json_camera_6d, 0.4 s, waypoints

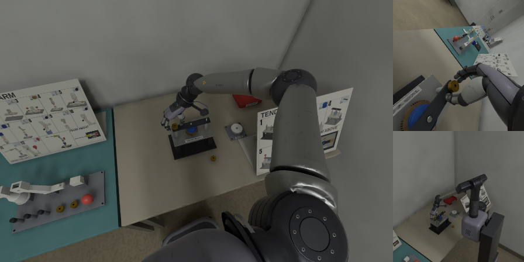R -87 -22 694, 0 54 84, -93 30 -20, 38, tips 12 14 104, 20 64 105, 6 65 105, -8 33 55. Base. Head -24 57. Camera 743, 0 -54 -84
{"arm": {"position": [-0.087, -0.022, 0.694], "rotation": [0.365, 0.783, -0.503, -0.931, 0.305, -0.201], "gripper": 0.038, "thumb": [0.012, 0.014, 0.104], "index": [0.020, 0.064, 0.105], "middle": [0.006, 0.065, 0.105], "ring": [-0.008, 0.033, 0.055]}, "base": [0.000, 0.000, 0.000], "head": [-0.419, 1.002]}

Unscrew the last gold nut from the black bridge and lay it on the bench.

{"arm": {"position": [-0.087, -0.022, 0.692], "rotation": [0.414, 0.763, -0.496, -0.910, 0.349, -0.222], "gripper": 0.016, "thumb": [0.012, 0.023, 0.104], "index": [0.020, 0.057, 0.105], "middle": [0.006, 0.056, 0.105], "ring": [-0.008, 0.034, 0.054]}, "base": [0.000, 0.000, 0.000], "head": [-0.419, 0.999]}
